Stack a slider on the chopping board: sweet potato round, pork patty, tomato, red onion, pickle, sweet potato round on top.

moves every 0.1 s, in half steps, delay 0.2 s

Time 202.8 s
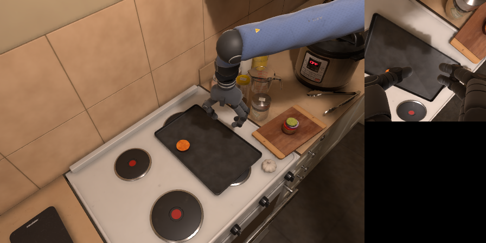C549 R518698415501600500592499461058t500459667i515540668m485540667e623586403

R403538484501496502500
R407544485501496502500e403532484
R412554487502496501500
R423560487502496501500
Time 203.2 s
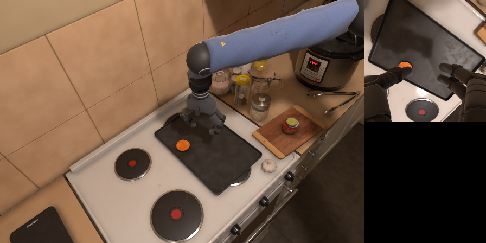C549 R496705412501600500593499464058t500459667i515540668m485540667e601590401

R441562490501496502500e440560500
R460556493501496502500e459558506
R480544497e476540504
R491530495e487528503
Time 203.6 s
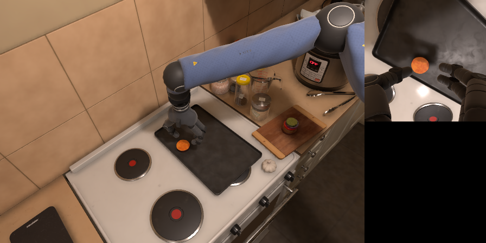C549 R479719410501600500594499467058t500459667i515540668m485540667e582601398

R499514496
hold
hold
hold
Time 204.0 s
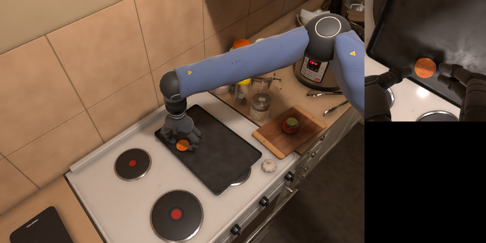C549 R477725410501600500595499468058t500459667i515540668m485540667e580604398

R499498498
R500500500
R500504500
R500506500
R501506498
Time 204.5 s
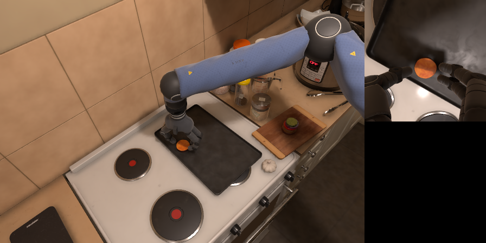C549 R477725410500600500595500468058t500459667i515540668m485540667e580604398

R501506498
R501506496
R499508496
R499506498
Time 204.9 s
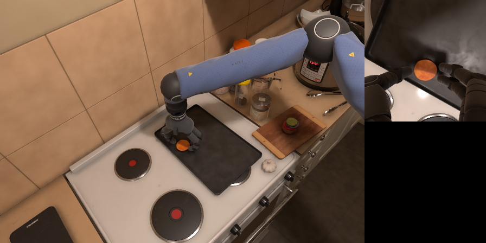C549 R477727411500600500595500468058t500459667i515540668m485540667e580605399

R501504498
R501502498
R501504496
hold
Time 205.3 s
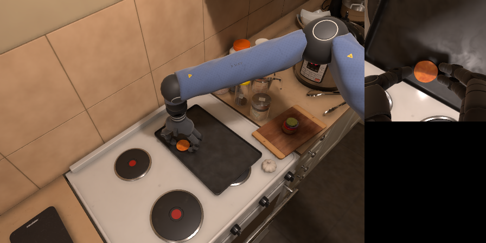C549 R477729411500600500595500468058t500459667i515540668m485540667e580606399

R501496498
hold
hold
R501498496
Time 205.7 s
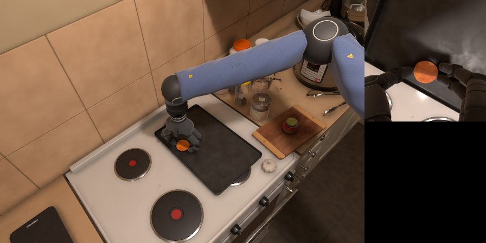C549 R477729411500600500595500468058t500459666i515540668m485540667e580607399

hold
hold
hold
R499496496
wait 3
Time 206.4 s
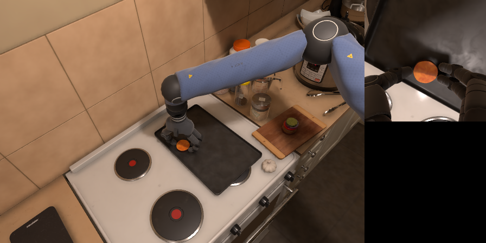C549 R477729411500600500595500468058t500459667i515540668m485540667e580607399

R501506498t500506494i500491493m500491493
R501514498t500512492i500488493m500488493
R501512496i500489494m500489494
Rt500502500i500491497m500501499
Rt500498504i500502500m500501500
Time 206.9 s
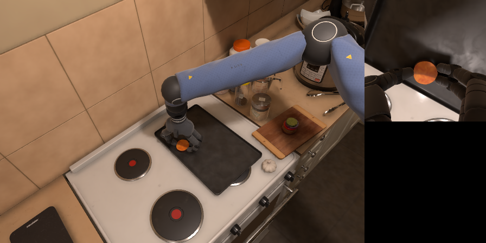C549 R476731411500600500595500468047t500464661i515533662m485534662e580608399

Rt500501502i500500499m500499499
Rt500503500i500499498m500496498
Rt500504499i500496497m500496497
Rt500505498m500496497
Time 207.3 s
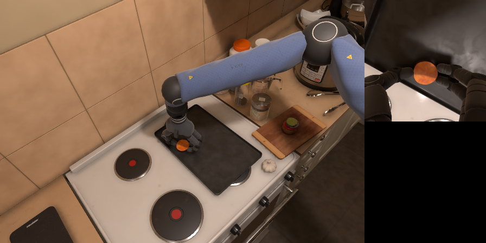C549 R477731411500600500595500468050t500462663i515534662m485535662e580608399

Rt500505497i500496498m500496498
Rt500505497m500496499
R503496497
R501490498t500504498
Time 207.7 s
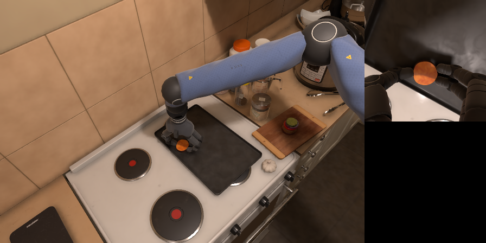C549 R476731411500600500595500468047t500463661i515533660m485533660e580608399

R501480498t500503499i500497500
R501472496
R503464497m500497499
R507464498
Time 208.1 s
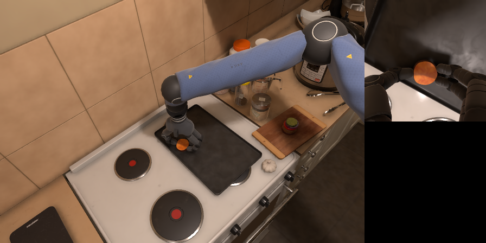C549 R477729411500600500595500468047t500463660i515533660m485533660e580607399

R511470499
R513478499
hold
hold
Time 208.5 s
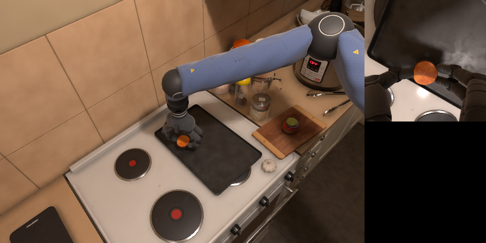C549 R478723411500600500595500468047t500463660i515533660m485533660e582604399

hold
hold
R515486500500498500500i500498499
R531476500500496500500
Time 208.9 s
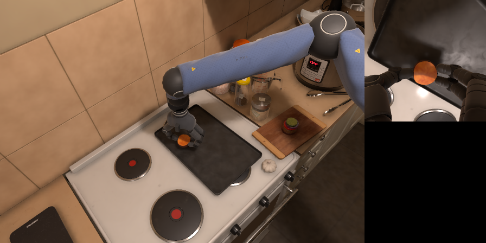C549 R479722411500600500595500468047t500463660i515533660m485533660e583603399

R553464504500494500500
R571456505500492500500
R587450509500492500500e585468517
R597454510500492500500e591470516
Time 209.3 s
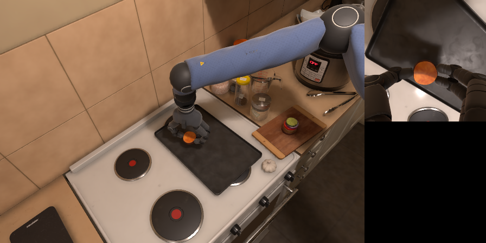C549 R487717412500600500596500471048t500463660i515533660m485533660e590600401

R601458509498492499500e595476515
R603462509499492498500e598482514
R605468510499492498500e598486512
R607472510501492498500e601492511
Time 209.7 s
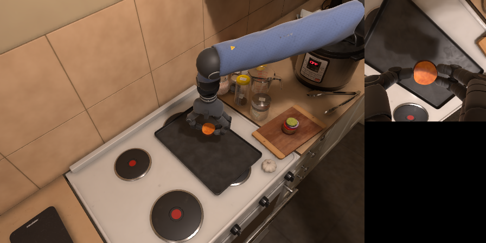C549 R507709414499600500597501477048t500463660i515533660m485533660e610593404

R609476511501492498500e602496507
R609480511499492498500e602500505
R609482511499494498500e601504502
R609486511499494498500e602508499
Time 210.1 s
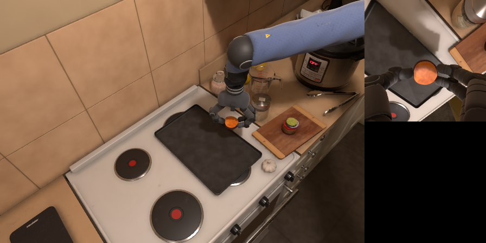C549 R530704417499600501598501482048t500463660i515533660m485533660e633590406

R609492511501492498500e602516497
R609496511501492498500e603520495
R609500511499492498500e603524493
R607506510499492498500e600530490
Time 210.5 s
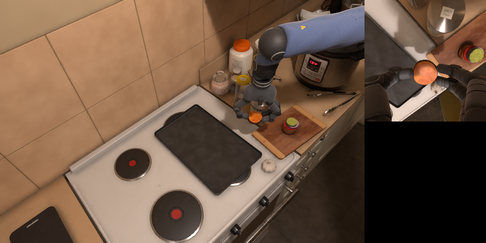C549 R553702419499600501599501488048t500463660i515533660m485533660e656591405

R603512509501492498500e596536489
R595516509501492498500e588540489
R581524505501492498500e571540490
R565528505501494498500e556538492
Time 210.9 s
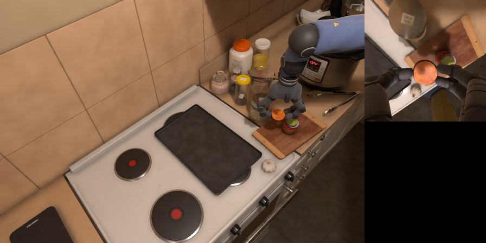C549 R575704422499600500600501494048t500463660i515533660m485533660e678597403

R547530502501494498500e538532496
R531532502501494498500e525526499
R515526500
R507518498
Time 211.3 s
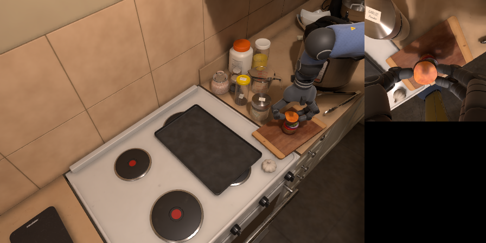C549 R588711423499600500600501499048t500463660i515533660m485533660e691605401

R501508496
hold
hold
hold
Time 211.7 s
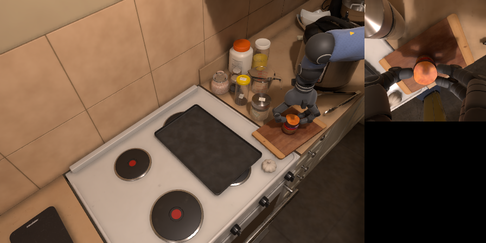C549 R589715423500600500600500500048t500463660i515533660m485533660e693607401

R501496498t500499503i500501504m500501504
Rt500481515i500521516m500521516
Rt500461518i500547519m500547519
Rt500451512i500548513m500548513
Rt500465503
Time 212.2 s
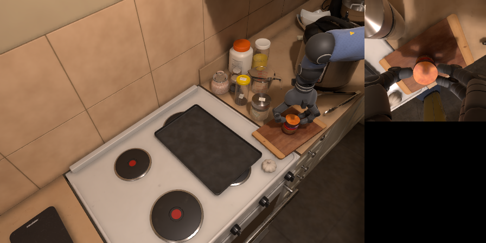C549 R589714423500600500600500500057t500459665i515538666m485538666e693607401

Rt500481498i500513499m500512500
Ri500507499m500507499
hold
hold
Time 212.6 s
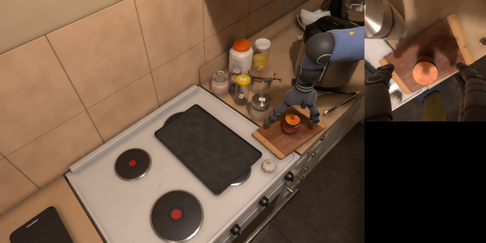C549 R589714423500600500600500500152t500410677i515587679m485586679e693607401

R499492496
R499488496
R499484498
R501484498
R501484498
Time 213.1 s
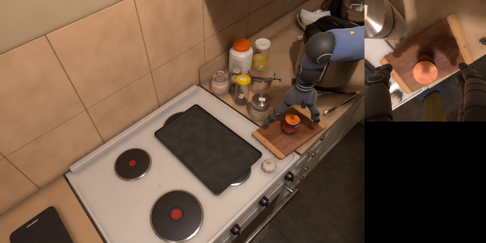C549 R589714423500600500600500500152t500408677i515591678m485590678e693607401

R501482496
R499476496
R499464496504498499500
R500450494511496499500
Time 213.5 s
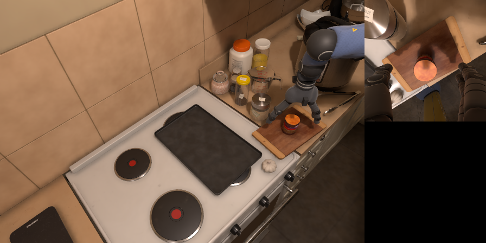C549 R589711423500600500600500499152t500408677i515591678m485590678e693606400

R501436488519494499500e508472486
R503428482526492497500e508454479
R504424478530490496500e503440474
R505424474532490496500e504432468
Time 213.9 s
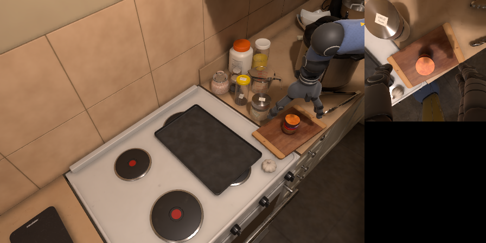C549 R589702423500600507600500502152t500408677i515591678m485590678e694602398

R507430473532490496500e506432464
R510440470530490496500e503436466
R510452472530490496500e500444469
R507460473530490496500e495450474
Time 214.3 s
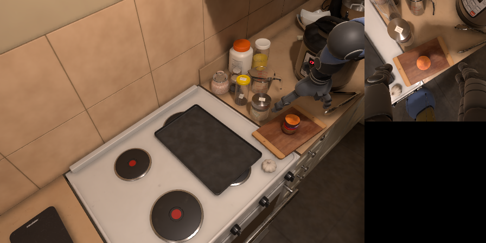C549 R590686419501596530600496509152t500408677i515591678m485590678e695588392

R504472478528492497500e491462479
R502484484521494497500e491474487
R501492490513496497500e495488495
hold
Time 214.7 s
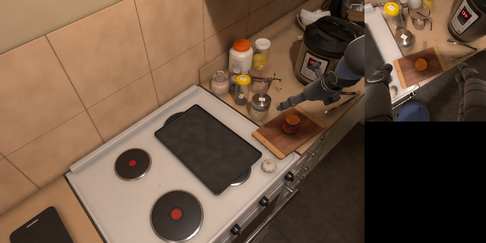C549 R592678415500587549599491514152t500408677i515591678m485590678e693576385

hold
hold
R499496496502500501500
R499496496
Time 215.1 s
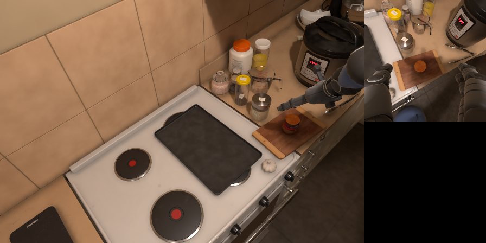C549 R592677414500584554598489516152t500408677i515591678m485590678e692573384

hold
hold
hold
hold
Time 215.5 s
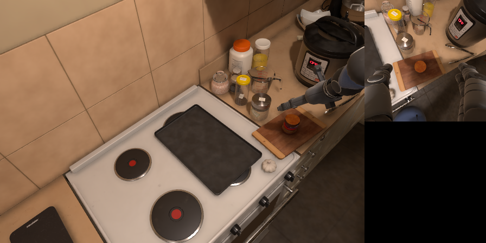C549 R592677414500584555598490516152t500408677i515591678m485590678e691573384

hold
hold
hold
hold
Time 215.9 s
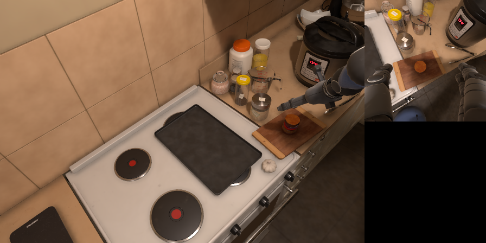C549 R592677414500584555598490516152t500408677i515591678m485590678e691573384

hold
hold
hold
hold
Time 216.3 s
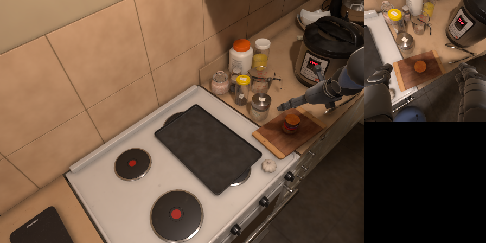C549 R592677414500584555598490516152t500408677i515591678m485590678e691573384

done
